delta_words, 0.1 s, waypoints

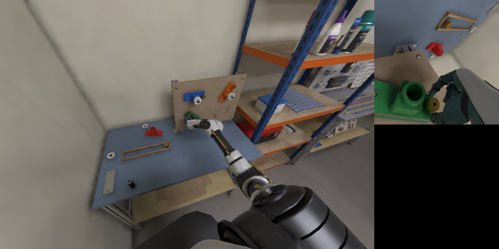R 14 532 662, -30 0 95, -85 46 -27, 14, tips 4 26 125, 26 65 126, 6 44 74, -9 41 66, -21 40 59. Base. Head -30 42. Camera 1544, 0 67 74, 100 0 0

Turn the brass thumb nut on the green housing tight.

R right 0 tipaway 0 close 14t499511500i502489499m500500500r500500499l500500500 B500500499 E505500
